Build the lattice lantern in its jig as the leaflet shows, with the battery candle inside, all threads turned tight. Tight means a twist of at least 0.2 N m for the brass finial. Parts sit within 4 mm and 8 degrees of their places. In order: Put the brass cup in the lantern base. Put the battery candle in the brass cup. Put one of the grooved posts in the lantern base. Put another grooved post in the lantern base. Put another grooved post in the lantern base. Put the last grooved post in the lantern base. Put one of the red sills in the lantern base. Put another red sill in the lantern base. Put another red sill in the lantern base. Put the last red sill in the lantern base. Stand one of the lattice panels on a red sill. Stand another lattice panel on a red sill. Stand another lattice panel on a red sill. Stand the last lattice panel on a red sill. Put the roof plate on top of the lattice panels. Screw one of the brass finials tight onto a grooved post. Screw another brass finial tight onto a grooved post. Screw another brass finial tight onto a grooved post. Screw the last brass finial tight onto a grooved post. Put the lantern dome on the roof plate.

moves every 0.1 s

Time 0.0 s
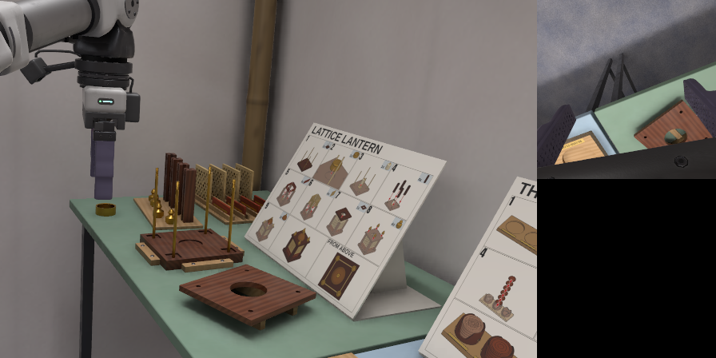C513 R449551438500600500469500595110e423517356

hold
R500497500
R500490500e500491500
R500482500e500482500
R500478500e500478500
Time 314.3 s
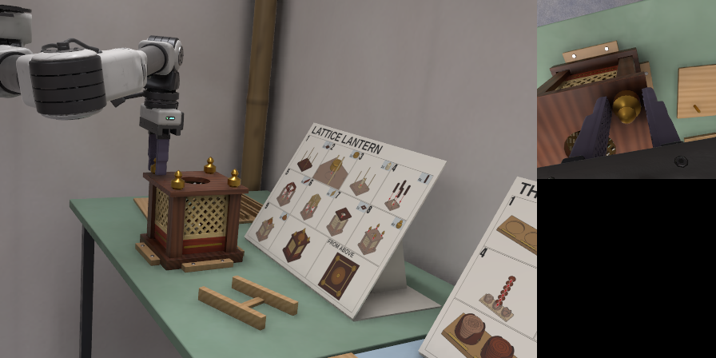C513 R450568541500600500442500581033e434520453

R500500500500467500500
R500500500500488500500
R500500500
hold
R500500500500501500487
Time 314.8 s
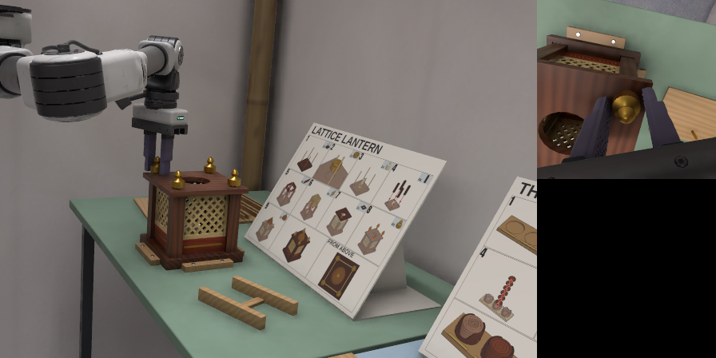C513 R450568541500600500420500560033e434521453

hold
hold
hold
hold
hold
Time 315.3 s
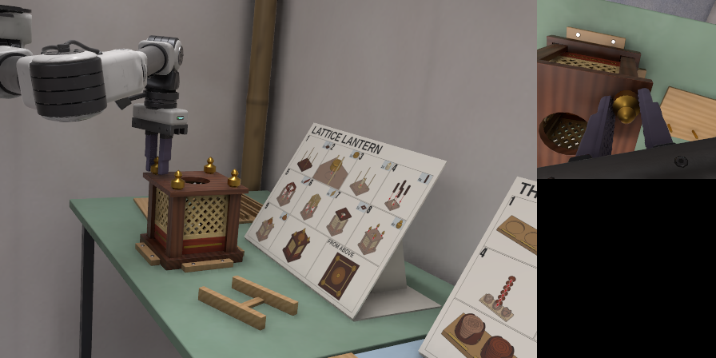C513 R450568541500600500420500561025e434521453

R500500500500504500500
R500500500500524500494
R500500500500546500500
R500500500500556500500
R500500500500558500500
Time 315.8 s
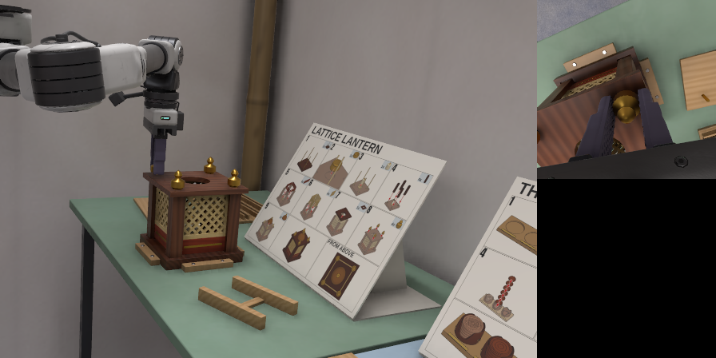C513 R450568541500600500476500597025e433518453

R500500500500558500500
R500500500500558500500
R500500500500558500500
R500500500500558500500
R500500500500558501500
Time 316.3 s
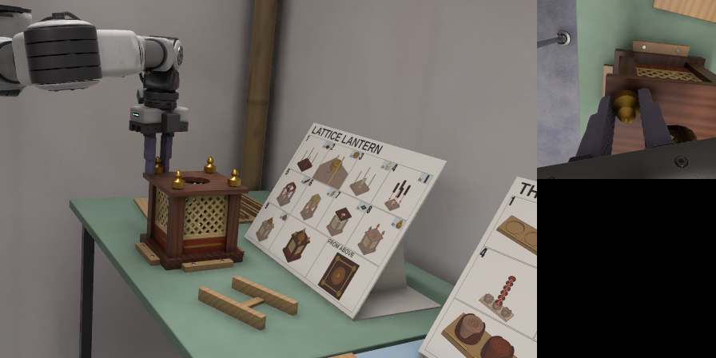C513 R450568541500600500575500566025e432511453

R500500500500559501500
R500500500499559500500
R500500500499558500500
R500500500499558500500
R500500500500558501500
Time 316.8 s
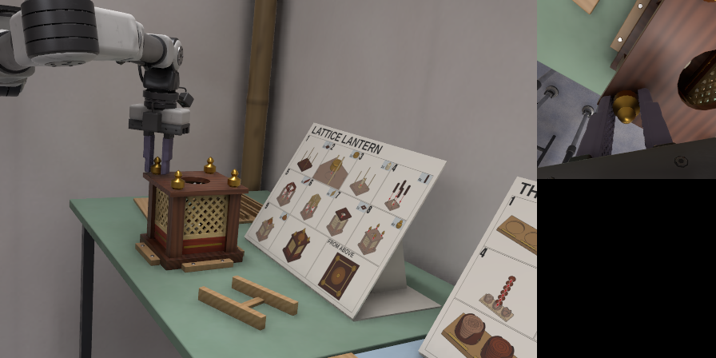C513 R450568541500600500593500463025e431503453

R500500500500558501500
R500500500500559500500
R500500500499559500500
R500500500499558501500
R500501500500558500500e498489503
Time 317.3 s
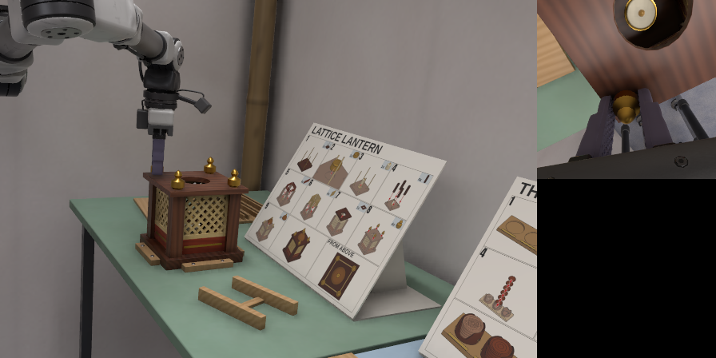C513 R450568541500600500510500400025e429493455

R500501500500558500500e501504499
R500501500499558500500e502502500
R500501500499558500500e500497501
R500501500499558500500e501502499
R500501500499554500500
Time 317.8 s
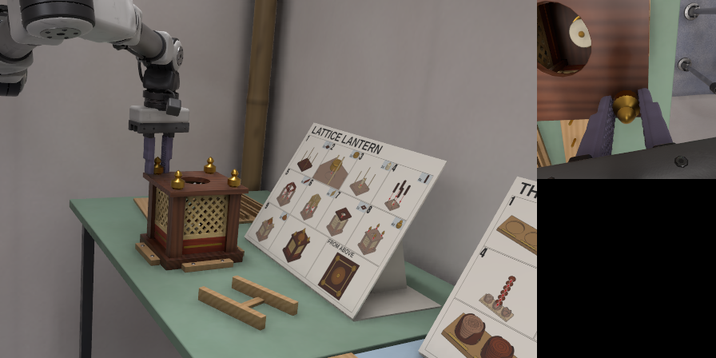C513 R450568541500600500417500445025e429493455

R500501500500534501500e500497501
R500500500500513501500
hold
hold
R500500500500499500510
R500500500500498500508
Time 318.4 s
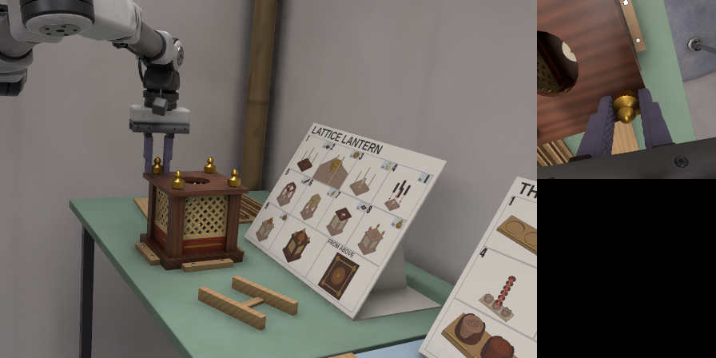C513 R450568541500600500407500463025e428492455

hold
R500500500500495500500
R500500500500475500500
R500500500500454500500
R500501500500444500500e504519495
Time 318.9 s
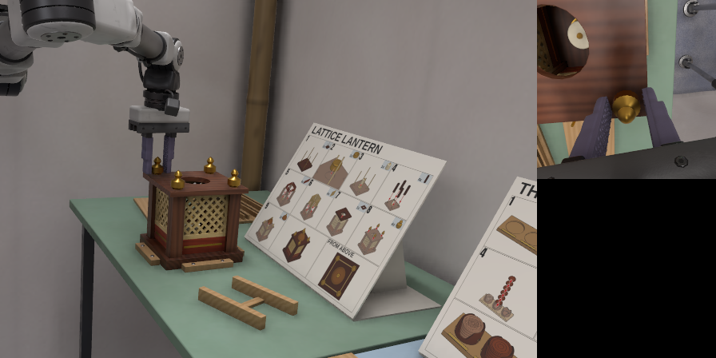C513 R450568541500600500427500432033e429495455

R500501500500442500500
R500500500500442500500
R500500500500442500500
R500500500501442500500
R500500500501442500500e502517498
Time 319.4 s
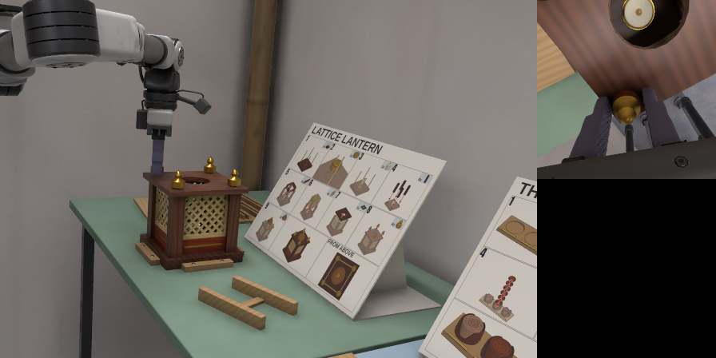C513 R450569541499600500527500404033e431504453

R500500500500442500500
R500500500500442499500
R500500500501442500500
R500500500500442500500
R500500500500442500500
